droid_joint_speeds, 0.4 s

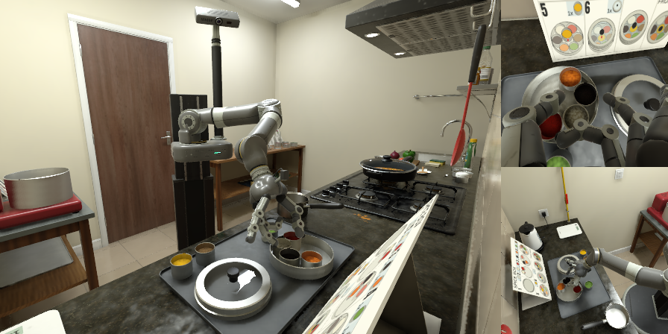R joints -60 81 -73 103 110 60 0, 775 132 95, 65 12 -75, 21 -98 3, 68, tips 0 -47 176, 30 126 155, 0 44 178, -30 -25 119. Torso joints 851. Camera 1299 -174 419, -91 35 -22, 36 93 0

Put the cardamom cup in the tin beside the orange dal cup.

[-0.64, -0.01, -0.02, 0.74, 0.37, -0.17, 0.12, 0.55, 0.000, 0.000, 0.000, 0.000, 0.000, 0.000, 0.000, 0.000, 0.000, 0.000, 0.000, 0.000, -0.003]
